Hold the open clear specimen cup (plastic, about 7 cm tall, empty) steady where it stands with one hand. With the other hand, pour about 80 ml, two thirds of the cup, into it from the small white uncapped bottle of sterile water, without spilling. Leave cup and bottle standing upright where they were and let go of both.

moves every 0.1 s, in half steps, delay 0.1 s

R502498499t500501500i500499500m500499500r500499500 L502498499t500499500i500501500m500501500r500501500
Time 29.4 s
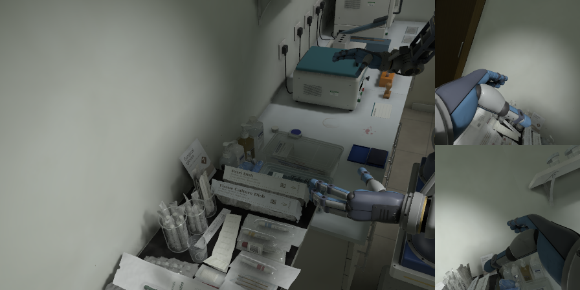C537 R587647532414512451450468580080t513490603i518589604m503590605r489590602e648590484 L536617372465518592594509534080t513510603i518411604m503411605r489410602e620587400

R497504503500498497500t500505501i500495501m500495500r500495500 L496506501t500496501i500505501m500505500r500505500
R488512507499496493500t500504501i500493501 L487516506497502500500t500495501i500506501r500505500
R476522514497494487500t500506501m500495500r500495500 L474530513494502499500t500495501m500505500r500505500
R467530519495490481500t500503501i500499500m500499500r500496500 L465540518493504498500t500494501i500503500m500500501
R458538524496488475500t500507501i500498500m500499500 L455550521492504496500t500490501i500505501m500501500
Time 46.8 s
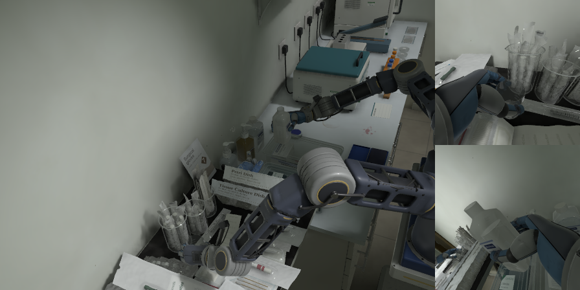C537 R533710540450506414414502550050t512508605i518570605m503571605r489571602e652675552 L454726424496567574600500505047t512490605i517430606m504430606r490433602e537638395

R463458412508496491500
R461464411510496490500
R460470409511498488500
R457476409511498488500
R453482410513498487500t502522497 Lt501485498i499507499
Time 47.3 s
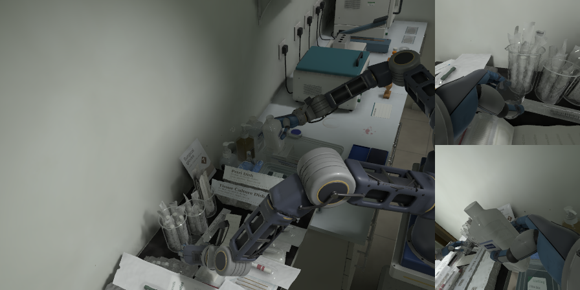C537 R521700513454520413413507548050t512508605i518570605m503571605r489571602e641665550 L454726424496567574600500505047t512490605i517430606m504430606r490433602e537638395

R453488410514500486500
R453492410516500485500
R451494411515500483500
R452494408515500483500
R453496410516502485500e414458454
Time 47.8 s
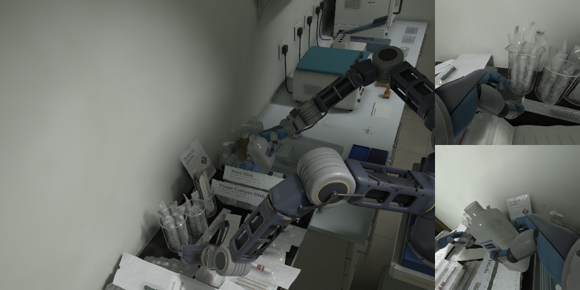C537 R509698490458536416413513548050t513508605i518570605m503571605r489571602e624657545 L454726424496567574600500505047t513490605i517430605m504430606r490433602e537638395

R451500411516502485500e411460443
R448506413516502485500e408454430
R448514413516504485500e409458422
R448522416515504483500e411468415
R448528419515506483500e416480411
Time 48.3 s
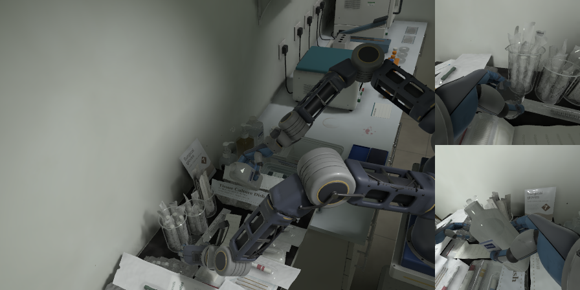C537 R495701466464554424417518552050t513508605i518570605m503571605r489571602e600645528 L454726424496567574600500505047t513490605i517430605m504430606r490433602e537638395

R447532422516508485500e418494407
R446534423517508483500e422504403
R447534427516508482500
R458530441515510480500 Lt499485498i500507500m499506499
R469524461515510480500
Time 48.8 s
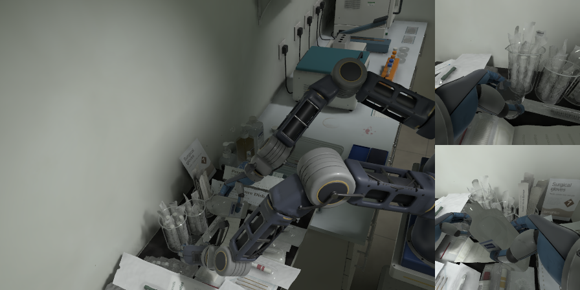C537 R478712443471572437425524562050t513508605i518570605m503571605r489571602e575645498 L454726424496567574600500505047t513490605i517430605m504430606r490433602e537638395

R478518476515508483500
R485512484513508484500
R490508490510508487500
R492506493508506491500
hold
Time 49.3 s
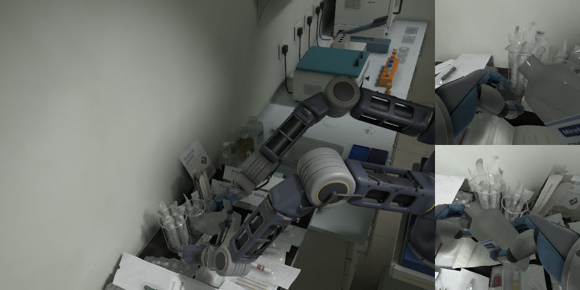C537 R473717438478582447434527570050t513508605i518570605m503571605r489571602e569649487 L454726424496567574600500505047t513490605i517430606m503430606r490433602e537638395

hold
hold
R503496500
hold
Lt498485498
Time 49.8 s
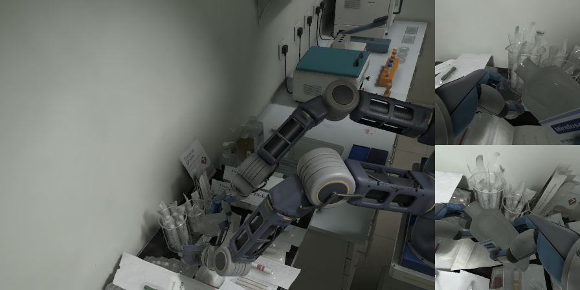C537 R473718437479583449435527571050t513508605i518570605m503570605r489571602e568650485 L454726424496567574600500505047t513490605i517430606m503430606r490433602e537638395

hold
hold
hold
hold
hold
